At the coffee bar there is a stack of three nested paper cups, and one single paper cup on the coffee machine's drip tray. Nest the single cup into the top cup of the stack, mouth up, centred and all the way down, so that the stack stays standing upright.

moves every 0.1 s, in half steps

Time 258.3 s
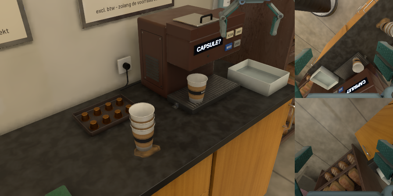C532 R716619480500600500401500510120e710580423 L569566431500600500401500510120e556501372

hold
L498502501
L488508504501506502500
L472520507501514506500
L454534512504524512500
L438548518505532515500
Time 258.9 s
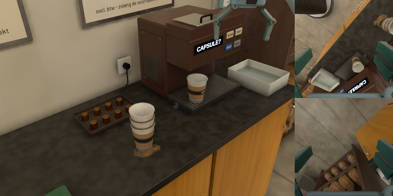C532 R716619480500600500401500510120e710580423 L564570432497600501402496520120e552504374

L426562527507542519500
L422574536510548524500
L423584544512556528500
L432586551515560530500
L442590559519564533500
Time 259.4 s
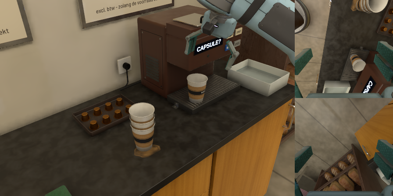C532 R716619480500600500401500510120e710580423 L543591442482597515424476560120e534526377

L457590565524564535500
L474584567527562536500
L489572566530558536500
Re502500499 L504558561533550537500e486634494
L515544555534544536500e498632492
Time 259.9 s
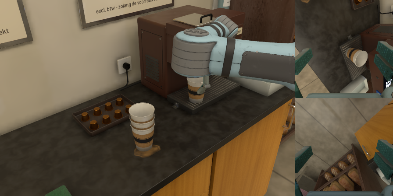C532 R716619480500600500401500510120e710580423 L536611458472585545471448580120e525560378

L522532547533536535500
L524520537532528531500
L523508527528522528500
L521502519523516524500
L515500512519510520500
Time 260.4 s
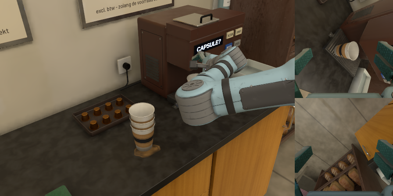C532 R716619480500600500401500510120e710580423 L542617468467558574513425565120e529586374

L510498506514504513500
L505498502505502506500
hold
hold
L501506506504504507500
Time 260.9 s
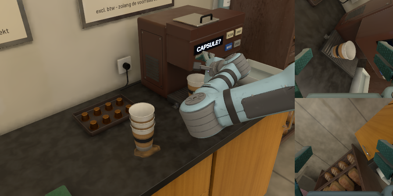C532 R716619480500600500401500510120e710580423 L543617469466552578520423560120e531591373

L504514512506508517500
L506528517512512532500
L509538522514516545500
L515542526514514554500
L521542528512512559500
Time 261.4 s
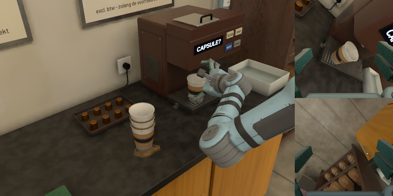C532 R716619480500600500401500510120e710580423 L544625475461533586550429550120e546614370

L525542528509510561500
L529542530508510563500
L533542530502510562500
L536542531498510562500
L534538532493510557500
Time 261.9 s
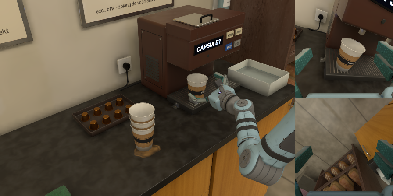C532 R716619480500600500401500510120e710580423 L551635483458509590583464543120e570629372

L533534530491510552500
L526526525491510540500
L519518515493508526500
L510510506
L503504501499502503500
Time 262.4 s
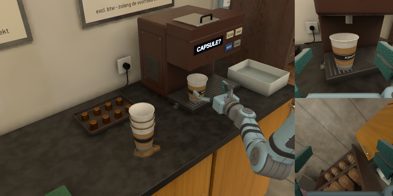C532 R716619480500600500401500510120e710580423 L558642489462500593593500538120e577631376

hold
hold
L494496514
L488494529
L480496548
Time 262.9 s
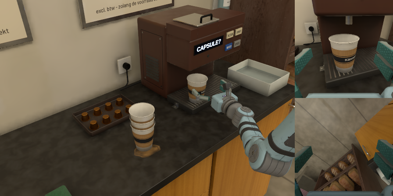C532 R716619480500600500401500510120e710580423 L557641492463500593593500537120e577630380

R500500500 L476496564
L473498570
L474500567
L480502553
L485502537
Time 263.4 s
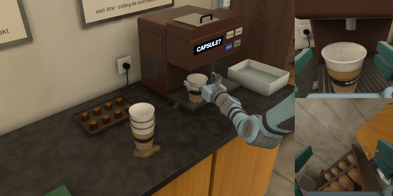C532 R716619480500600500401500510120e710580423 L550640508463499593593500537120e578623398

L491502522
L495502512
L496500506
hold
hold
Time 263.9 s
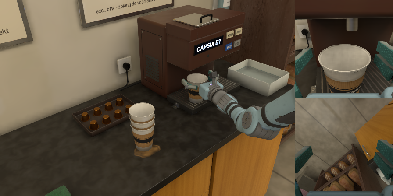C532 R716619480500600500401500510120e710580423 L548640512463500593593500537120e578620403

L500500500500500500460
L502500499500500500460
L502500499500500500460
L500500500500500500470
hold
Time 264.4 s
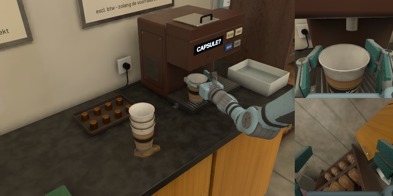C532 R716619480500600500401500510120e710580423 L549640512463500593593500537083e578620403

hold
hold
hold
hold
L502496495
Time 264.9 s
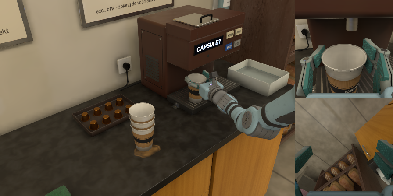C532 R716619480500600500401500510120e710580423 L549640512463500593593500537076e578620403

L503494489
L505490479
L508488467
L513486451
L515482436500498500500
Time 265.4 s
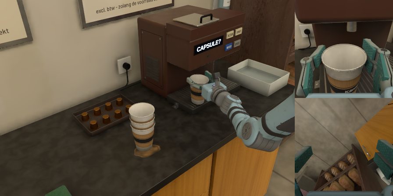C532 R716619480500600500401500510120e710580423 L550639507463500593593500537075e576625393

L513472419501494502500
L507462409503488501500
L495452406503480501500
L482444408503474501500
L468438415504468503500
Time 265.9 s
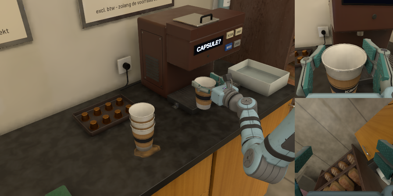C532 R716619480500600500401500510120e710580423 L551628481452502588588500548075e571630371

L454434423504464503500
L443436432504460503500
L437440438504458503500
L432444445504458503500
L424446449503458501500
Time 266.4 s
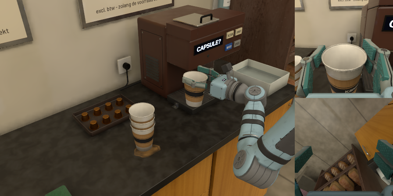C532 R716619480500600500401500510120e710580423 L537613463427501568568501573075e563626368

L417450452503456501500
L412454455503456501500
L406462456501460502500
L401470456501462502500
L395478457501466502500
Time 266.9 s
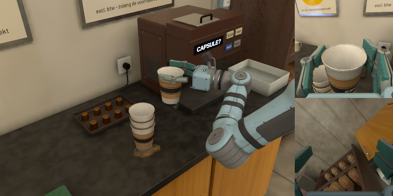C532 R716619480500600500401500510120e710580423 L513602451408500540540501592075e546613373

L394488460503472501500
L408498466502480499500
L425504471500486500500
L447506480500492500500
L469504489
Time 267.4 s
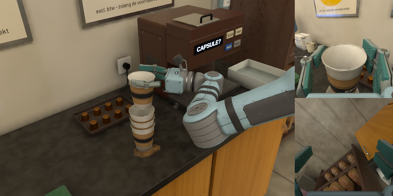C532 R716619480500600500401500510120e710580423 L492602444403500526526501597075e532595370

L487500493
hold
hold
hold
L502508499500498500500
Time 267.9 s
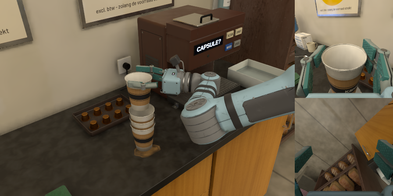C532 R716619480500600500401500510120e710580423 L489603443403500525525500597075e531593370

L503520501
L503534501
L504550500
L504558498
L502560499
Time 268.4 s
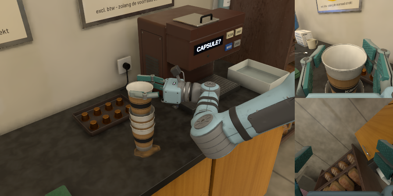C532 R716619480500600500401500510120e710580423 L490613443403500524524500597075e538605370

L502558499
L502556499
L502542499
L502534499
L500522500
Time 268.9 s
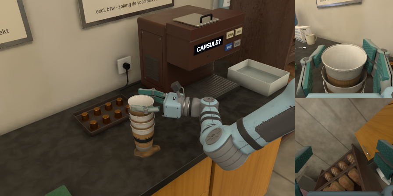C532 R716619480500600500401500510120e710580423 L490626443403499524524500597075e546614370

L500514500
hold
hold
hold
L498502501500500500500
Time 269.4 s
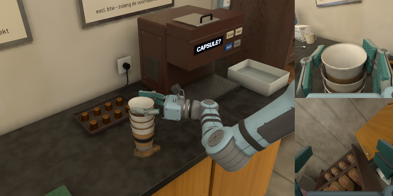C532 R716619480500600500401500510120e710580423 L490627443403500524524500597075e547614370

hold
L500500500
hold
L500500500500500500540
L500500500500500500540
L500500500500500500540
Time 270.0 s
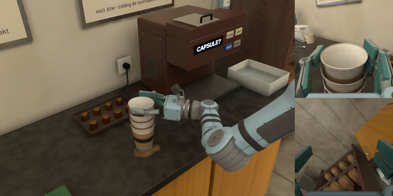C532 R716619480500600500401500510120e710580423 L490628443403499524524500597078e547615370

L500498500500500500536
hold
hold
hold
L509498495
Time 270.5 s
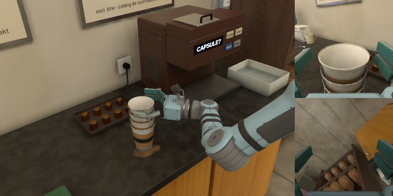C532 R716619480500600500401500510120e710580423 L490627443403499524524500597120e547614370

L523494493
L545484486
L564470481
L573460481500500500500
L571454482
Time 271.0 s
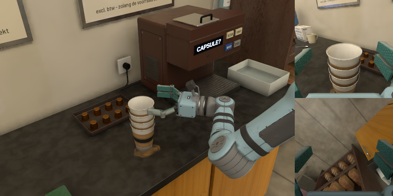C532 R716619480500600500401500510120e710580423 L504622439403501525525500597120e548616366

L551462485
L533472490
L513486495
L504494498
hold
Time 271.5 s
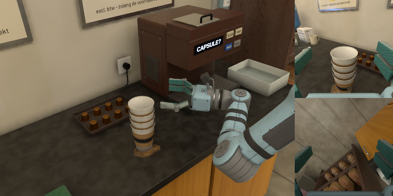C532 R716619480500600500401500510120e710580423 L512615437403500525525500597120e551618365

hold
L502500499
hold
hold
hold
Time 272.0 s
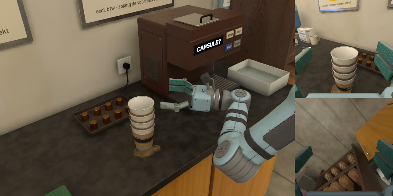C532 R716619480500600500401500510120e710580423 L512615437403500525525500597120e551618365

hold
hold
hold
hold
hold
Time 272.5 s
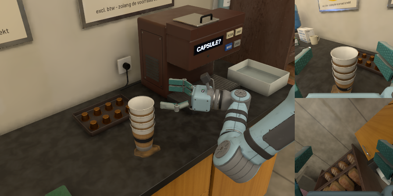C532 R716619480500600500401500510120e710580423 L512615437403500525525500597120e551618365

done
